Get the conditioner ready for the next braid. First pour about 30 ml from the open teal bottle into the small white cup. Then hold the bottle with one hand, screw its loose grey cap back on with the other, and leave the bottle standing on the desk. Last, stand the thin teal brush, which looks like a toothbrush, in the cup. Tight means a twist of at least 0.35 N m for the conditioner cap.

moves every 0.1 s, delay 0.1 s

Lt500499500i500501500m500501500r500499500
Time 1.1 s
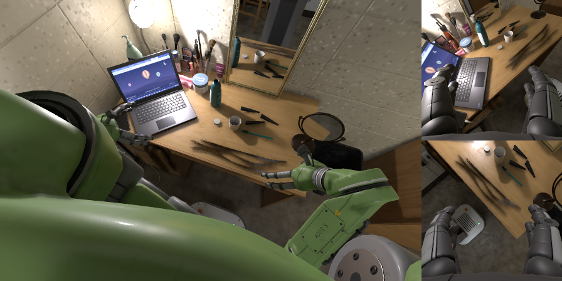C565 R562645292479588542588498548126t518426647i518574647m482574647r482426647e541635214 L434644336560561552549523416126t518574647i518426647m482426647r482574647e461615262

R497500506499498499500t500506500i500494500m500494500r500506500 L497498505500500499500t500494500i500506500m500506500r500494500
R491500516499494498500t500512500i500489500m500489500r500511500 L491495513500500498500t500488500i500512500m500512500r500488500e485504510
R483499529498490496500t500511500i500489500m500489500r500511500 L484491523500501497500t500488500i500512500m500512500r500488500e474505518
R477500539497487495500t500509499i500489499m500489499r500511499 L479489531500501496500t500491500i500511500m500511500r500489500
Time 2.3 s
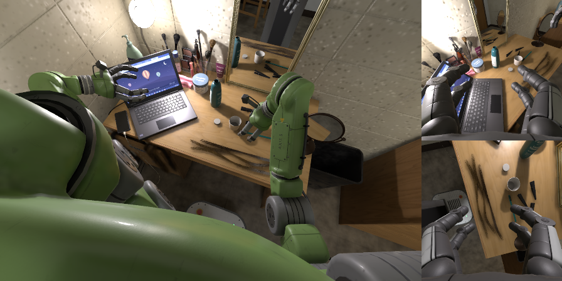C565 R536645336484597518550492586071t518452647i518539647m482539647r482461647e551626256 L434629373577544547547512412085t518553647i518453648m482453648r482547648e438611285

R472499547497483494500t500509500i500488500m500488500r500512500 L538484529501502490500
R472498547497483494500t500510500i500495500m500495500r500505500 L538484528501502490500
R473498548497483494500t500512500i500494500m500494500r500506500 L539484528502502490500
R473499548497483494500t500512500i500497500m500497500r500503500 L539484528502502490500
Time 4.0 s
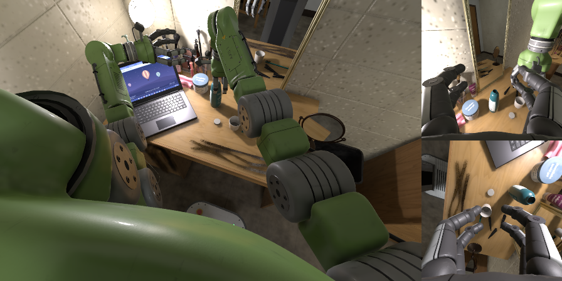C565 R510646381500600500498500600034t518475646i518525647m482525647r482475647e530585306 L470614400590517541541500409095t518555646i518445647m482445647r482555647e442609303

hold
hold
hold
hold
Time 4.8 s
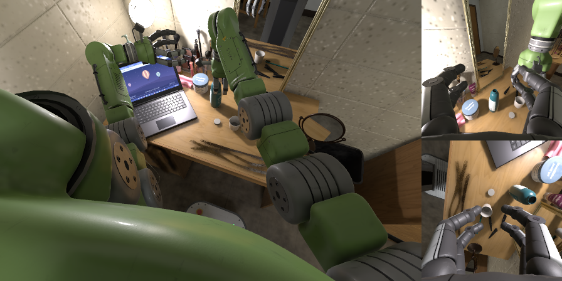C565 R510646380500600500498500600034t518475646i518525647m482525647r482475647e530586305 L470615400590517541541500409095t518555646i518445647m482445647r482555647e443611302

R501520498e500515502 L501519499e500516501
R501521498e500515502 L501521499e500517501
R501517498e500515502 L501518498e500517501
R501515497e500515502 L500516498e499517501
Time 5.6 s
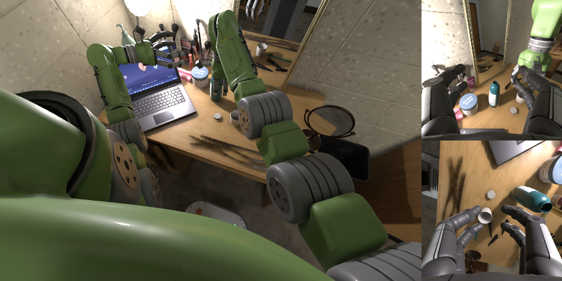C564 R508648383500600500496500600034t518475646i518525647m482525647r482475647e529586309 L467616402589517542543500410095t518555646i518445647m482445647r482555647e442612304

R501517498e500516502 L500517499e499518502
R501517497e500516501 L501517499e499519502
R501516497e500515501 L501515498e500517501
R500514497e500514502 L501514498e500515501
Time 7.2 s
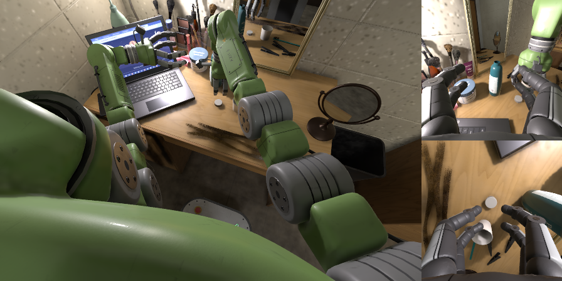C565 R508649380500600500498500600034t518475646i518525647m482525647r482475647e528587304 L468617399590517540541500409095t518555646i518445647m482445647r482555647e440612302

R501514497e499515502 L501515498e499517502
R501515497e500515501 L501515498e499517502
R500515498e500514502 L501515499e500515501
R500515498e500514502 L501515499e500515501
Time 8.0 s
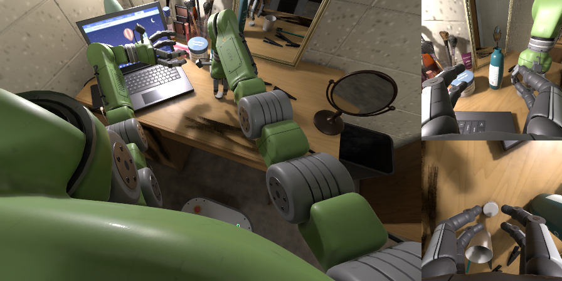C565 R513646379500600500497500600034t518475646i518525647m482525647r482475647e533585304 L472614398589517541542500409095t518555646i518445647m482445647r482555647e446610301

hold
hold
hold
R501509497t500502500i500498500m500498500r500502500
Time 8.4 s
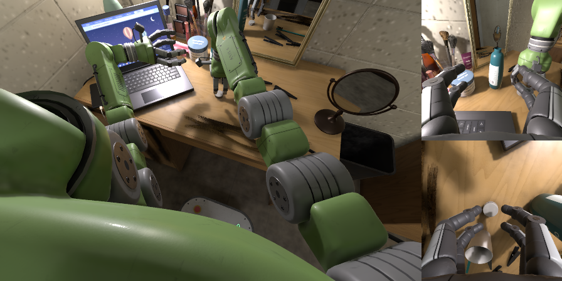C565 R512645379500600500497500600034t518475646i518525647m482525647r482475647e533584304 L472613398589517541542500409095t518555646i518445647m482445647r482555647e445609301

R501519496t500503500i500495499m500495499r500505499
R501523495t500509498i500487496m500487496r500513496
R500519496t500502499i500497499m500497499r500503499
R500511496t500499501i500503501m500503501r500497501
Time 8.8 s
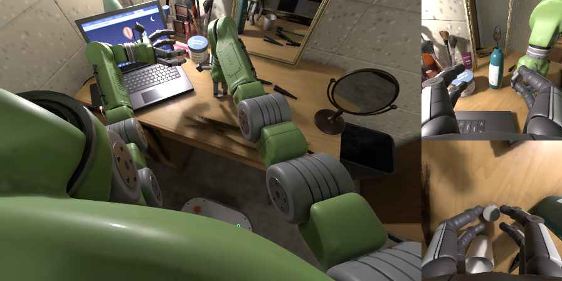C565 R513651378500600500497500600025t518479646i518520646m482520646r482480646e533587304 L472613398589517541542500409095t518555646i518445647m482445647r482555647e445609301

Rm500506502
R501500498t500498501
hold
hold
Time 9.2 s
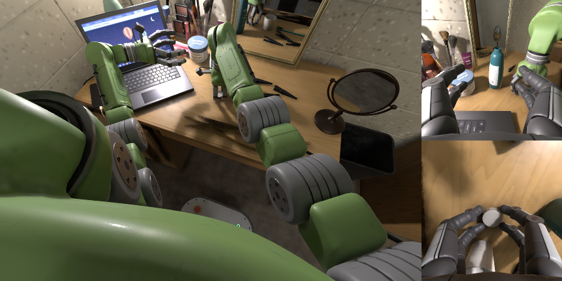C565 R512654378500600500497500600029t518478647i518522646m482522646r482478646e533588303 L472613398589517541542500409095t518555646i518445647m482445647r482555647e445609301

Rt500503500i500497500m500498500r500503500
Rt500505500i500495500m500496500r500505500
Rt500505500
Rt500505500i500495500m500496500r500505500
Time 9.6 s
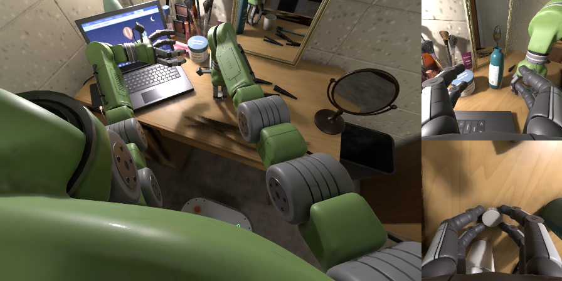C565 R512654378500600500497500600025t518480647i518521647m482521646r482479647e533588303 L472613398589517541542500409095t518555646i518445647m482445647r482555647e445609301

Rt500505500i500495500m500496500r500505500
Rt500505500i500495500m500496500r500505500
Rt500501500i500499500m500499500r500501500
Rt500509496i500487495m500487495r500512495
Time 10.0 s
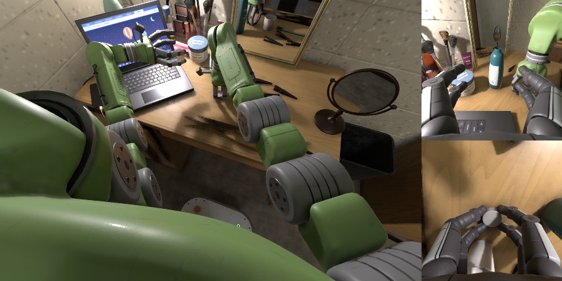C565 R512654378500600500497500600016t518485647i518517647m482517647r482484647e533588303 L472613398589517541542500409095t518555646i518445647m482445647r482555647e445609301

Rt500517492i500475488m500476489r500524488
Rt500522488i500468482m500469483r500531482
Ri500471484m500472485r500529484
Rt499519490r500528485
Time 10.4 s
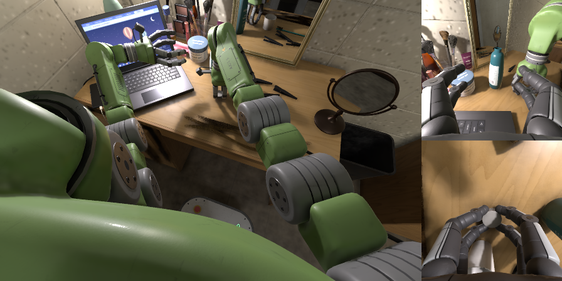C565 R512654378500600500497500600009t519488646i518513645m482513645r482487645e533588303 L472613398589517541542500409095t518555646i518445647m482445647r482555647e445609301

hold
hold
R501488498 L504501499
R501476498 L507504500
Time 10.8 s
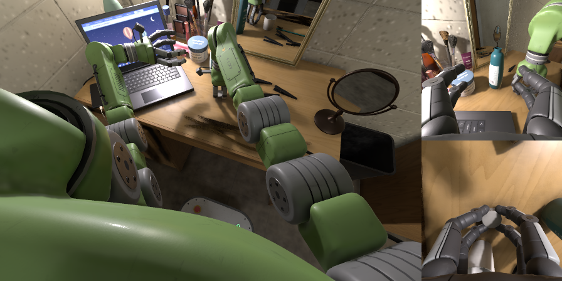C565 R512654378500600500497500600008t520489645i518513645m482513645r482487645e533588303 L472613398589517541542500409095t518555646i518445647m482445647r482555647e445609301

R501465498 L509507500
R503459498500500501500 L511507500
R513456498500504503500 L513508500
R525460499501509505500 L514510500
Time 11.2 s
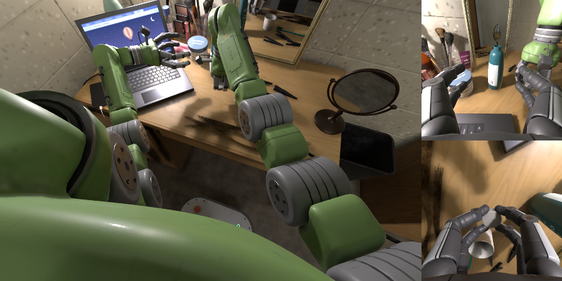C565 R513639378499600501498499600008t520489645i518513645m482513645r482487645e534586303 L476616399590517541542500409095t518555646i518445647m482445647r482555647e447611301

R539476500502514508500 L516512500
R548490500503517511500 L517513501
R552500500503519512500 L517512501
R553502501504520512500 L516511501
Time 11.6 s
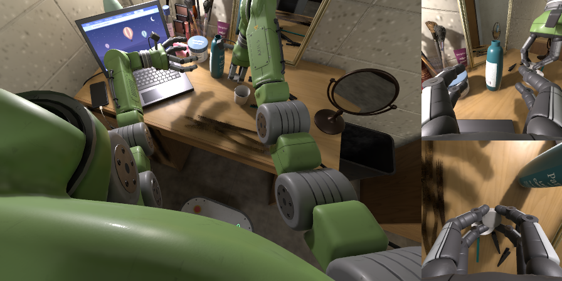C565 R527630379489599505516497599008t520489645i518513645m482512645r482487645e544589302 L482621400590517541542500409095t518555646i518445647m482445647r482555647e449613300

R552503501504519512500 L514510500
R551504500504519512500 L512509500
R548504500503518511500 L510508500
R542503500503515510500 L509506500
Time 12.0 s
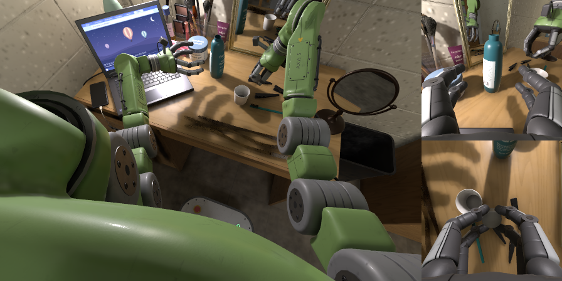C565 R551632380473595518547497588008t520489645i518513645m482512645r482488645e559599298 L488626400590517541542499409095t518555646i518445647m482445647r482555647e451615300

R533502500503512507500t497517491i501472484m501474486r501527485 L508505500
R524501499502509505500i501472484m501474486r501527485 L506504499
R513500499501505503500i501472484m501474486r501527485 L503502499
Ri502472485m502474486r502527486
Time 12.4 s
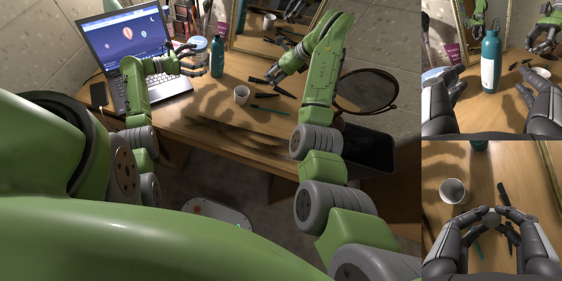C565 R563633381466591525561500579008t520489645i518513645m482512645r482488645e568603294 L491629401590517541542500409095t518555646i518445647m482445647r482555647e452616300

Ri502472485m502474486r502527486
Ri502472485m502474486r502527486
Ri502472485m502474486r502527486
Ri502472485m502474486r502527486
Ri502472485m502474486r502527486 L501498498
R500499499i502472485m502474486r502527486
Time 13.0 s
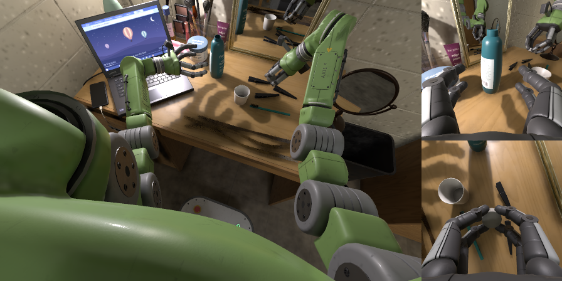C565 R564633381466591526561500579008t520489645i518513645m482513645r482488645e569603294 L491629401589517541542500409095t518555646i518445647m482445647r482555647e452616300

Ri502472485m502474486r502527486
Ri502472485m502474486r502527486
Ri502472484m502474486r502527485
Ri502472484m502474486r502527485
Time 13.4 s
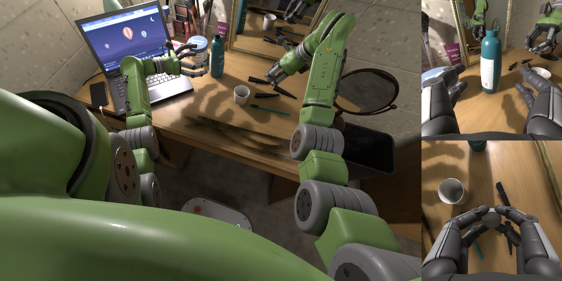C565 R563633381466591526561500579008t520489645i518513645m482513645r482488645e569603294 L491629401589517541542500409095t518555646i518445647m482445647r482555647e453616299

Ri502472485m502474486r502527486 L504501501t500490500i500505500m500505500r500495500
Ri502472485m502474486r502527486 L511504504i500510500m500510500r500490500
Ri502472485m502474486r502527486 L518508507t500488501i500512501m500512501r500488501
Ri502472484m502474486r502527485 L524512510t500502500i500501500m500501500r500499500
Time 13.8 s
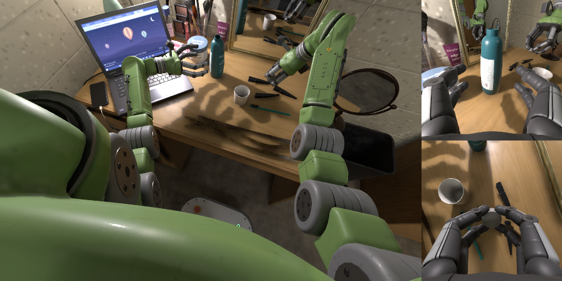C565 R563633381466591526561500579008t520489645i518513645m482513645r482488645e569603294 L493630402590517541542500409084t518548646i518448647m482448647r482552647e453616300

Ri502472484m502474486r502527485 L527514511t500503500i500502500m500502500r500498500
Ri502472484m502474486r502527485 L527513511t500503499
Ri503472485m503474486r503527486 L523511509t500498500
Ri503472485m503474486r503527486 L518508506t500489499i500517498m500517498r500483498
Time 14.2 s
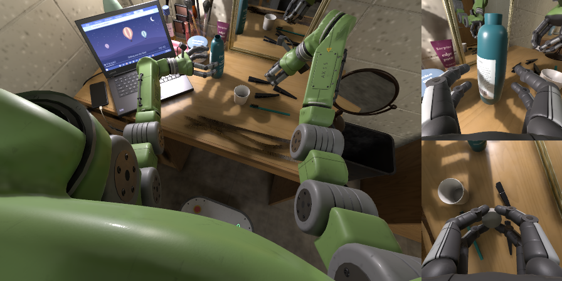C565 R563633381466591526561500579008t520489645i518513645m482513645r482488645e569603294 L504636407590517541542499409079t518548647i518453647m482453647r482547647e456616305

Ri503472484m503474486r503527485 L511505503t500498501i500501500m500501500r500499500
Ri503472484m503474486r503527485 L505501501t500501500i500498500m500498500r500502500
Ri503472484m503474486r503527485 Lm500492500r500508500
R500499499i503472484m503474486r503527486 Lm500496500r500504500
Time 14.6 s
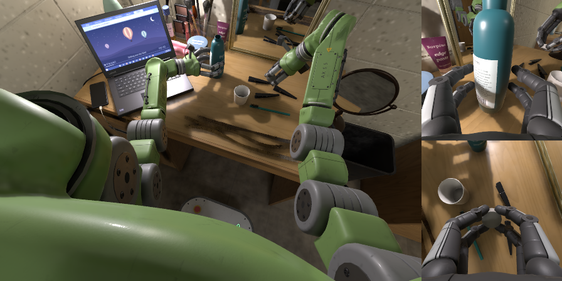C565 R563633381466591526561500579008t520489645i518513645m482513645r482488645e569603294 L509638409590517541542499409069t518544647i518459647m482458647r482542647e458616307

Ri503472484m503474486r503527486
Ri503472485m503474486r503527486 Lt500495500i500505500m500505500r500495500
Ri503472485m503474486r503527486 Li500505500m500505500r500495500
Ri503472485m503474486r503527486 Lt500495500m500505500r500495500
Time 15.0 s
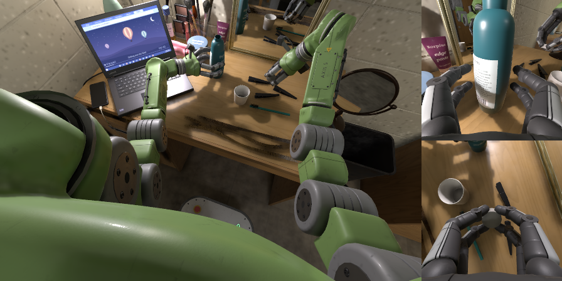C565 R563633381466591526561500579008t520489645i518513645m482513645r482488645e569603294 L509638409589517541542500409071t518544647i518457647m482456647r482543647e458616307

Ri503472485m503474486r503527486 Lt500495500i500505500m500505500r500495500
Ri503472485m503474486r503527486 Lt500495500i500505500m500505500r500495500
Ri503472485m503474486r503527486 Lt500495500i500505500m500505500r500495500
Ri503472485m503474486r503527486 Lt500495500i500505500m500505500r500495500
Ri503472485m503474486r503527486 Lt500501500i500505500m500500499r500501500
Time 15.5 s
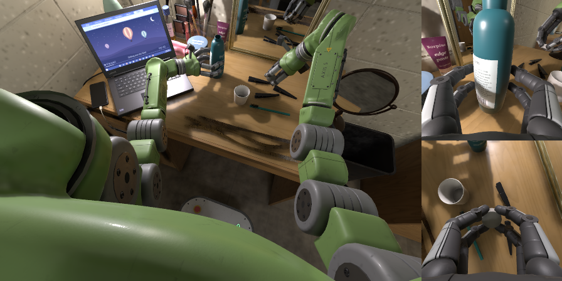C565 R563633381466591526561500579008t520489645i518513645m482513645r482488645e569603294 L509638409589517541542500409057t518537647i518464647m482462647r482538647e458616307

Ri503472485m503474486r503527486 Lt500496499i500506499m500506499r500494499
Ri503472485m504474486r504527486 Lt500487497i500518496m500519496r500481496
Ri504472485m504474486r504527486 Lt500477494i500529491m500531492r500468491
Ri504472485m504474486r504527486 Lt500475493i500533489m500534490r500465489
Ri504472485m504474486r504527486 Lm500534490
Ri504472485m504474486r504527486 Lr500467490
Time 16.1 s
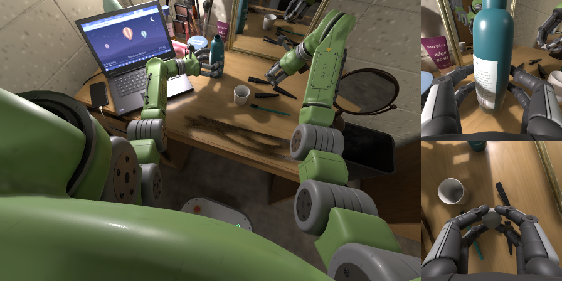C565 R563633381466591526561500579008t520489645i518513645m482513645r482488645e569603294 L509638409589517541542500409051t518534646i518467646m482465646r482535646e458616307

Rt497517491i504472484m504474485r504527485 Lt500478494
Ri504472484m504474485r504527485
Ri504472484m504474486r504527486
Ri504472484m504474486r504527486 L500493499
Ri504472484m504474486r504527486 L500482499
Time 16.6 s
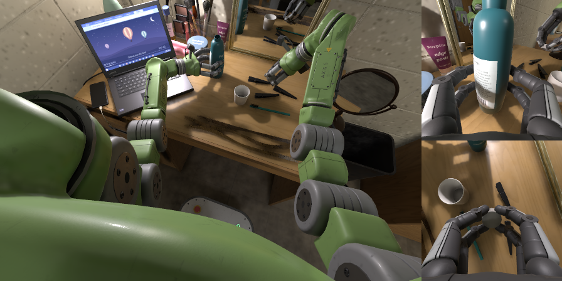C565 R563633381466591526561500579008t520489645i518513645m482513645r482488645e569603294 L509638409589517541542500409051t519534646i518467646m482465646r482535646e458616307

Ri504472485m504474486r504527486 L500468498501500500500
Ri504472485m504474486r504527486 L501457497502500500500
Ri504472484m504474485r504527485 L507458493505502502500
Ri504472484m504474485r504527485 L515468487511505503500
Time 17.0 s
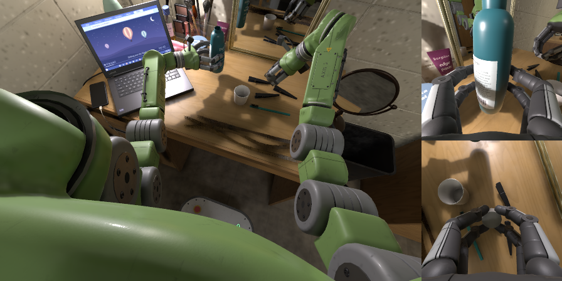C565 R563633381466591526561500579008t520489645i518513645m482513645r482488645e569603294 L509627409589517542542501409051t519534646i518467646m482465646r482535646e458614305

Rt497517491i504472484m504474486r504527486 L520481483515507504500
Ri504472484m504474486r504527486 L521492481516507505500
Ri504472484m504474486r504527486 L521497480516507505500
Ri504472484m504474485r504527485 L522498480516508504500
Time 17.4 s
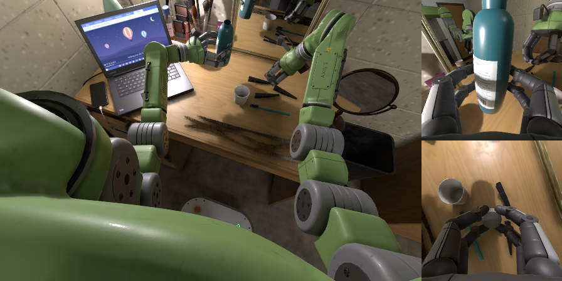C565 R563633381466591526561500579008t519489645i518513645m482513645r482488645e569603294 L516618403591516537534520408051t519534646i518467646m482465646r482535646e460615302

Ri504472484m505474485r505527485 L521499481516508504500
Ri504472484m505474486r505527486 L521500482517507505500t500476493i500534488m500535489r500465489
Ri505472484m505474486r505527486 L519503484517506505500
Ri505472484m505474486r505527486 L516506488517505505500
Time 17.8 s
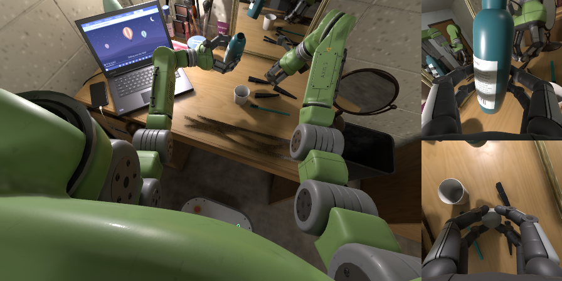C565 R563633381466591526561500579008t519489645i518513645m482513645r482488645e569603294 L524618396594514532524541412051t519534646i518467646m482465646r482535646e463617298

Ri505472484m505474485r505527485 L511512493517504504500
Ri505472484m505474485r505527485 L506517499517503504500
Ri505472484m505474485r505527485 L502521504518502504500
Ri505472484m505474486r505527486 L500523507518501503500
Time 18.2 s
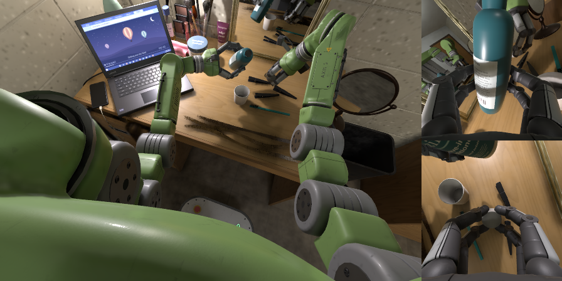C565 R563633381466591526561500579008t519489645i518513645m482513645r482488645e569603294 L530624392595513529513566426051t519534646i518467646m482465646r482535646e464621297

Ri505472484m505474486r505527486 L499522508518500503500
Ri505472484m505474485r505527485 L498516508519500503500
Ri505472484m505474485r505527485 L498508507518500503500
Ri505472484m505474485r505527485 L498503505517499503500
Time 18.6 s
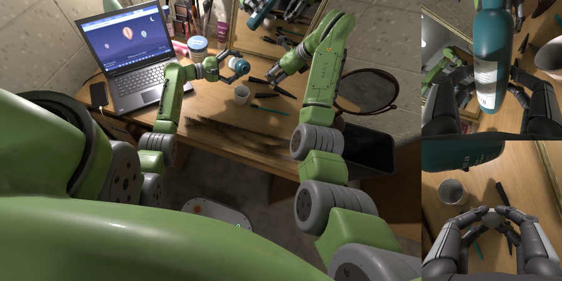C565 R563633381466591526561500579008t519489645i518513645m482513645r482488645e569603294 L530633396595509531509584446051t519534646i518467646m482465646r482535646e464623299

Ri505472484m505474486r505527486 L499500503516499503500
Ri505472484m505474486r505527486 L500498503514500503500
Ri505472484m505474486r505527486 L500498502509500502500
Ri505472484m505474485r505527485
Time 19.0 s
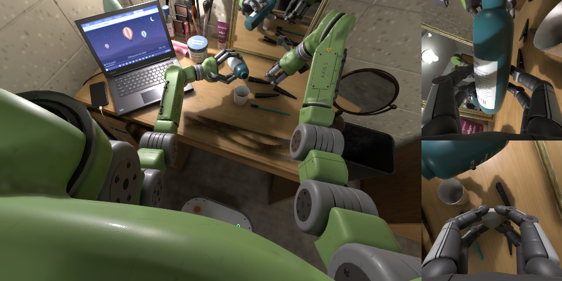C565 R563633381466591526561500579008t519489645i518513645m482513645r482488645e569603294 L530634398594506533506594466051t519534646i518467646m482465646r482535646e465625301

Ri505472484m505474485r505527485
Ri505472484m505474485r505527485
Ri505472484m505474486r505527486
Ri505472484m505474486r505527486
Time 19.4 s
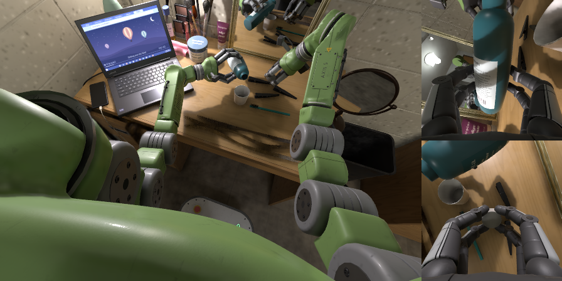C565 R563633381466591526561500579008t519489645i518513645m482513645r482488645e569603294 L530634399594506533505595469051t519534646i518467646m482465646r482535646e464625301

Ri505472484m505474485r505527485
Ri505472484m505474485r505527485
Ri505472484m505474485r505527485
Ri505472484m506474486r506527486
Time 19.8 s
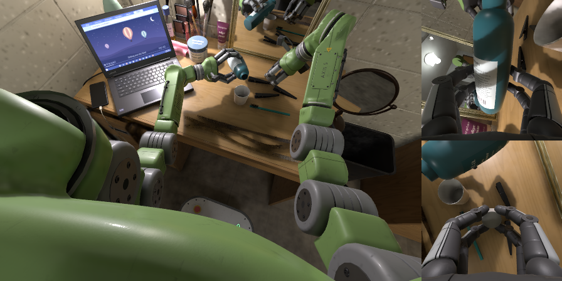C565 R563633381466591526561500579008t519489645i518513645m482513645r482488645e569603294 L530634399594506533505595469051t519534646i518467646m482465646r482535646e464625301

Ri505472484m506474486r506527486
Ri506472484m506474485r506527485
Ri506472484m506474485r506527485
Ri506472484m506474485r506527485
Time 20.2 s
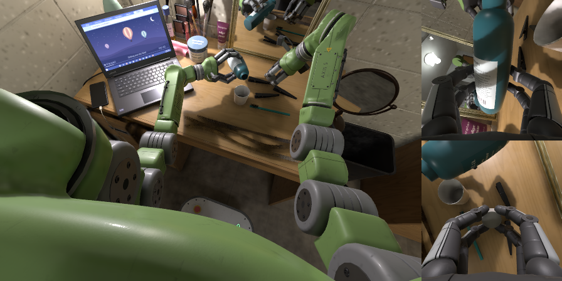C565 R563633381466591526561500579008t519489645i518513645m482513645r482488645e569603294 L530634399594506533505595469051t519534646i518467646m482465646r482535646e464625301

Ri506472484m506474486r506527486 L500498499503500500500
Ri506472484m506474486r506527486 L499498499507500501500
Ri506472484m506474485r506527485 L499498500511500502500
Ri506472484m506474485r506527485 L499498500513500502500
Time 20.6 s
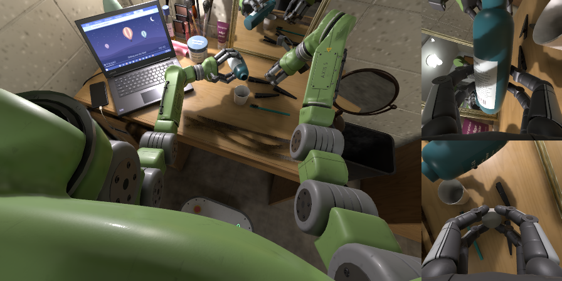C565 R563633381466591526561500579008t519489645i518513645m482513645r482488645e569603294 L530634399594505533505596473051t519534646i518467646m482465646r482535646e464625301

Ri506472484m506474486r506527486 L499497499513500502500
Ri506472484m506474486r506527486 L500496499513500502500
Ri506472484m506474486r506527486 L500494498513500502500
Ri506472484m506474486r506527486 L501492497512500502500
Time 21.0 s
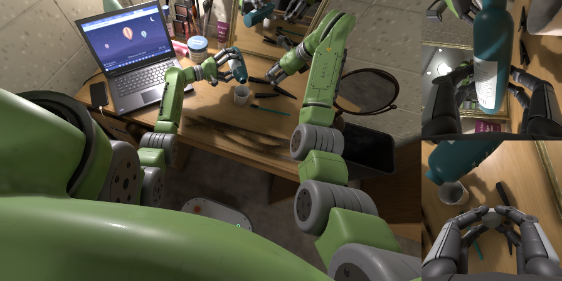C565 R563633381466591526561500579008t519489645i518513645m482513645r482488645e569603294 L529633399594501534501600492051t519534646i518467646m482465646r482535646e464626301

Ri506472484m506474486r506527486 L501493497510500502500
Ri506472484m506474486r506527486 L500495498506500501500
Ri506472484m506474486r506527486
Ri506472484m506474486r506527486 L500498499
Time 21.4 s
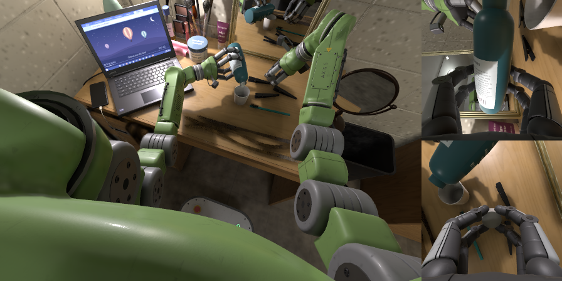C565 R563633381466591526561500579008t519489645i518513645m482513645r482488645e569603294 L529631398594499534499600506051t519534646i518467646m482465646r482535646e464627300

Ri506472484m506474486r506527486
Ri506472484m506474486r506527486
Ri506472484m506474486r506527486
Ri506472484m506474486r506527486 L500499499
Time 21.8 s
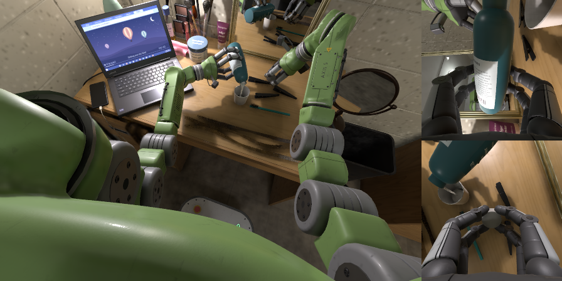C565 R563633381466591526561500579008t519489645i518513645m482513645r482488645e569603294 L529631399594499534499600506051t519534646i518467646m482465646r482535646e464627300

Ri506472484m506474486r506527486
Ri506472484m506474486r507527486
Ri506472484m507474486r507527486
Ri506472484m507474486r507527486
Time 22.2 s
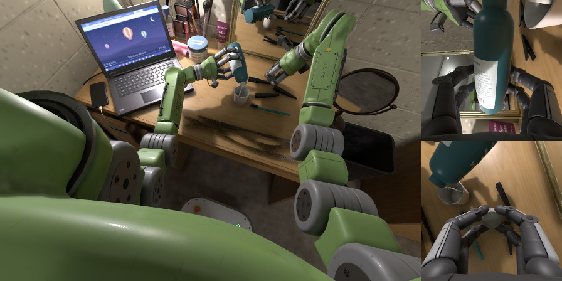C565 R563633381466591526561500579008t519489645i518513645m482513645r482488645e569603294 L529631399594499534499600506051t519534646i518467646m482465646r482535646e464627300

Ri507472484m507474486r507527486
Ri507472484m507474486r507527486
Ri507472484m507474486r507527486
Ri507472484m507474486r507527486
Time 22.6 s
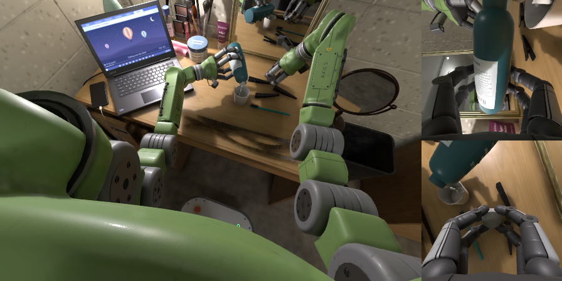C565 R563633381466591526561500579008t519489645i518513645m482513645r482488645e569603294 L529631399594499534499600506051t519534646i518467646m482465646r482535646e464627300

Ri507472484m507474486r507527486
Ri507472484m507474486r507527486
Ri507472483m507474485r507527485
Ri507472483m507474485r507527485
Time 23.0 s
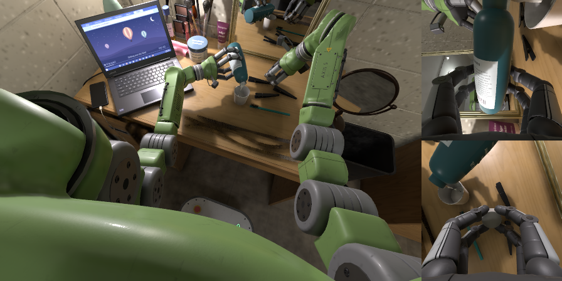C565 R563633381466591526561500579008t519489645i518513645m482513645r482488645e569603294 L529631399594499534499600506051t519534646i518467646m482465646r482535646e464627300

Ri507472484m507474486r507527486
Ri507472484m507474485r507527485
Ri507472484m507474485r507527485
Ri507472484m507474485r507527485
